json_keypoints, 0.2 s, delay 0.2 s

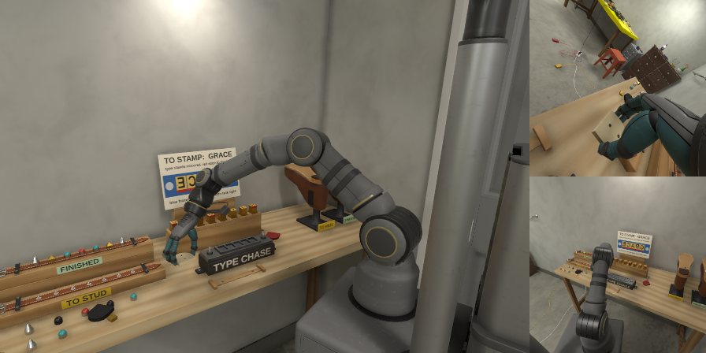R 545 165 85, 1 0 -100, 6 100 0, 46, tips 13 10 104, 18 69 105, 3 69 105. Base. Camera -108 665 527, 58 -77 -26, -79 -61 2
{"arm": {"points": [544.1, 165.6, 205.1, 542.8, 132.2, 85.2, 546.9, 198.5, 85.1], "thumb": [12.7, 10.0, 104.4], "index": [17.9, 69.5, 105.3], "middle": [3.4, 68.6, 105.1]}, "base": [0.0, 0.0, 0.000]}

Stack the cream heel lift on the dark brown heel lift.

{"arm": {"points": [528.5, 55.8, 244.4, 512.3, 35.6, 124.4, 544.2, 76.0, 124.3], "thumb": [13.9, 30.5, 100.8], "index": [16.9, 56.0, 103.6], "middle": [3.5, 60.7, 103.9]}, "base": [-0.2, -0.1, 0.000]}
